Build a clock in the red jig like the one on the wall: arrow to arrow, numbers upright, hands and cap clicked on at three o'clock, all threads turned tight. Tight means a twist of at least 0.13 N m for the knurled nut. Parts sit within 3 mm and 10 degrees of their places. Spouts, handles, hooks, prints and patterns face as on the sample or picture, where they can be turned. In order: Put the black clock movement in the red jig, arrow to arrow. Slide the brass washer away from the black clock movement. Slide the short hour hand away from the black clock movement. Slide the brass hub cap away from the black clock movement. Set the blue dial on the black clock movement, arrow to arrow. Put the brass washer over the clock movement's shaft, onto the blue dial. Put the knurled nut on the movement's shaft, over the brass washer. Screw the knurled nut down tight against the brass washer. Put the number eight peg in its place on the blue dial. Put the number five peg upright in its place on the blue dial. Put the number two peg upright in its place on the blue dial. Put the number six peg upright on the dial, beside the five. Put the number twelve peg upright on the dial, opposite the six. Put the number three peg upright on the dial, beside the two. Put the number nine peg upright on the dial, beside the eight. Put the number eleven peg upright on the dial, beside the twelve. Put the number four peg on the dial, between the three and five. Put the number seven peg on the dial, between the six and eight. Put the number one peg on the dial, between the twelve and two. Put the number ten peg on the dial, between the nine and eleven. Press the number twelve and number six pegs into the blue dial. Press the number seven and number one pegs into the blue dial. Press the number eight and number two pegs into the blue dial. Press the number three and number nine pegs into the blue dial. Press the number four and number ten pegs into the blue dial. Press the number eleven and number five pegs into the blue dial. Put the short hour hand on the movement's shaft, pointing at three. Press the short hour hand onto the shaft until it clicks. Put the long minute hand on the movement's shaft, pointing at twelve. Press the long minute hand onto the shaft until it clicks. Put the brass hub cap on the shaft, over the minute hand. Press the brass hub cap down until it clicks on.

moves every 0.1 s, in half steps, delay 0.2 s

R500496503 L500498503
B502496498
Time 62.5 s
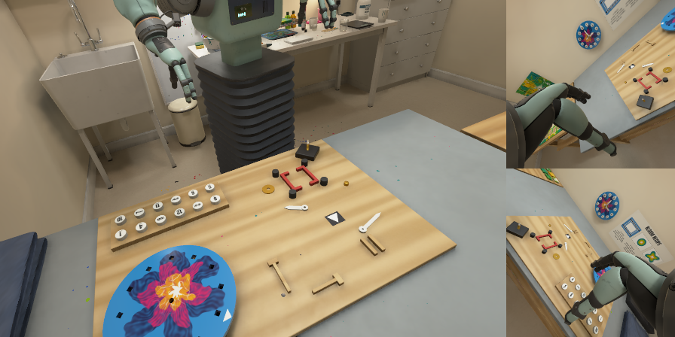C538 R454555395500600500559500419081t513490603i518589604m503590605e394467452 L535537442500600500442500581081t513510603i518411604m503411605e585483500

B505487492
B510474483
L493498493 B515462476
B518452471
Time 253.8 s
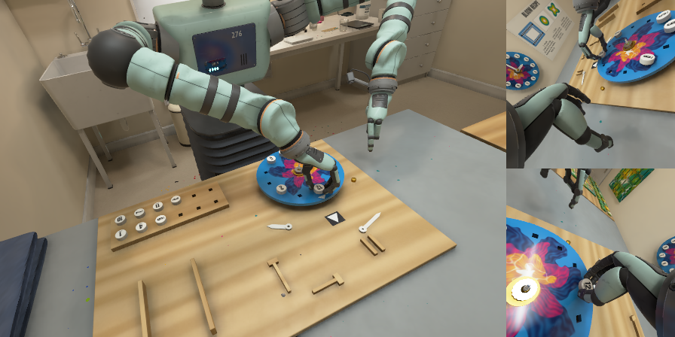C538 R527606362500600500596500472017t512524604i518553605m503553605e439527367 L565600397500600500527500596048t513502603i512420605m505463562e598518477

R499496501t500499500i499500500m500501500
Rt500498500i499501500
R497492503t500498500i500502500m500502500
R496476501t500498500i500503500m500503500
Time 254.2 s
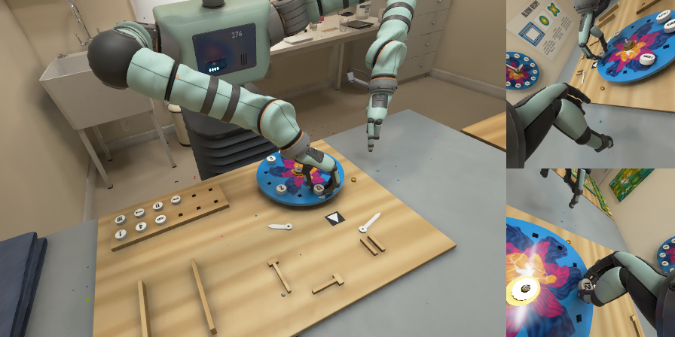C538 R527606362500600500596500472020t512522604i517554605m503554605e439527367 L565600397500600500527500596048t513502603i512420605m505463562e598518477

R489458503t500496500i500505500m500507500
R460454505i500505500
R428460505500496500500
R398476506500494500500m501502500e411474493
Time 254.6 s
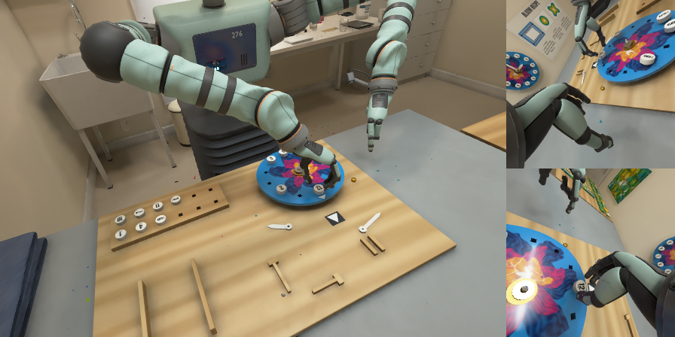C538 R524599362500600500596500472028t512519604i518559605m503560605e435522367 L566600397500600500528500596048t513502603i512420605m505463562e598518477

R382492507500494500500i500501500e395482497
R378498508503492500500e391490504
R377500509501492501500e389486514
R377498509501492501500
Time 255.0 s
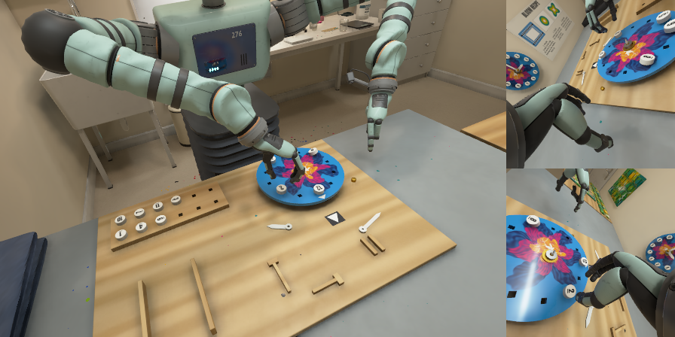C538 R500596363501600500597499477031t512518604i518561605m504562605e412518366 L565600397500600500528500596048t513502603i512420605m505463562e598518477

R377500509501492501500
R378500508501492501500
R377500509501492501500
R379500509501492501500
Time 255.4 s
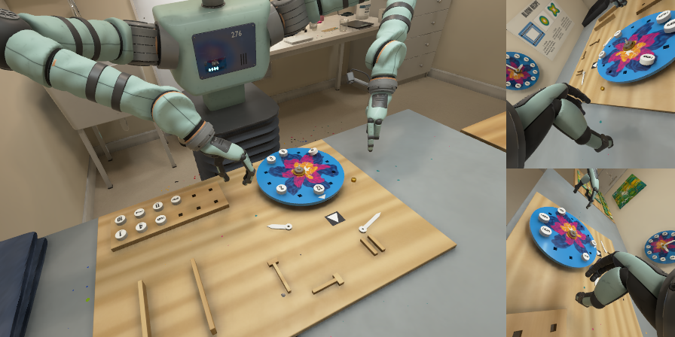C538 R474596364501600500598499482031t512518604i518561605m504562605e387515374 L565600397500600500527500596048t513502603i512420605m505463562e598518477

R381502508500492503500
R389514508500494503500
R408530507501494501500
R443544504
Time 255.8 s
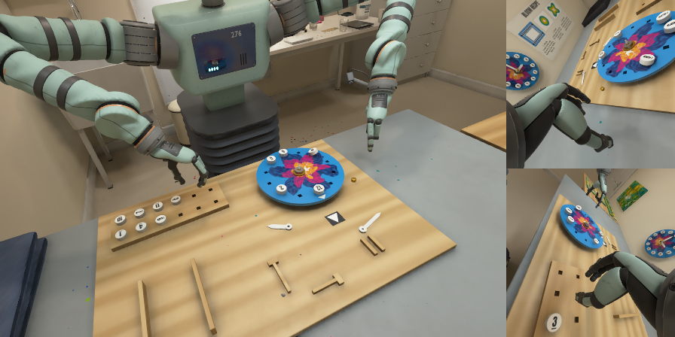C538 R448598366500600500599500488031t512518604i518561605m504562605e366517388 L565600397500600500527500596048t513502603i512420605m505463562e597518477

R474550502
R493544501
R499532501
R500514503
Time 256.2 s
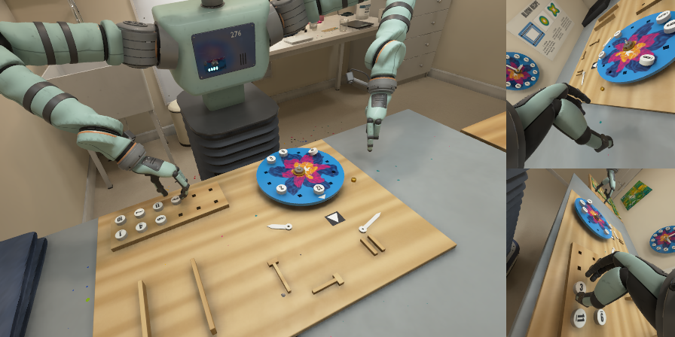C538 R440608366500600500599500489031t512518604i518561605m504562605e364520389 L565600397500600500527500596048t513502603i512420605m505463562e597518477

hold
Rt501499500
hold
Rt500502500i500499500m500498500
